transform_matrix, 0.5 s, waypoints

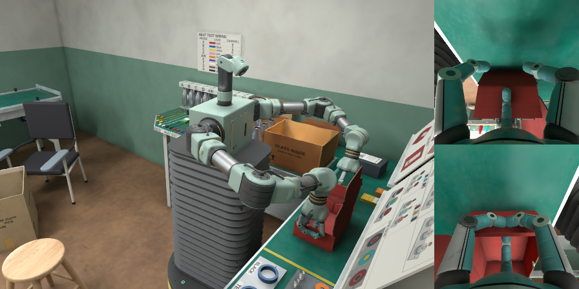R 493 -143 46, -1 1 -100, -81 59 1, 4, tips 0 -8 133, 5 1 133, -16 8 131. L 532 175 78, -4 -34 -94, 91 37 -17, 63, tips 0 39 141, 35 -20 142, -34 -19 141. Base. Camera 650 -1070 801, -48 77 -41, 85 53 1
right matrix: -0.590 -0.807 -0.011 0.493 -0.807 0.590 0.008 -0.143 -0.001 0.013 -1.000 0.046; gripper: 0.004; thumb: 0.000 -0.008 0.133; index: 0.005 0.001 0.133; middle: -0.016 0.008 0.131
left matrix: -0.404 0.914 -0.038 0.532 0.864 0.368 -0.342 0.175 -0.299 -0.171 -0.939 0.078; gripper: 0.063; thumb: 0.000 0.039 0.141; index: 0.035 -0.020 0.142; middle: -0.034 -0.019 0.141
base: 0.000 0.000 0.000

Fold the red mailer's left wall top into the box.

right matrix: -0.590 -0.807 -0.012 0.494 -0.807 0.590 0.009 -0.142 0.000 0.015 -1.000 0.045; gripper: 0.000; thumb: 0.000 0.005 0.122; index: -0.014 -0.008 0.114; middle: 0.002 -0.002 0.119
left matrix: -0.409 0.912 -0.035 0.521 0.862 0.374 -0.343 0.098 -0.299 -0.170 -0.939 0.068; middle: -0.034 -0.020 0.141
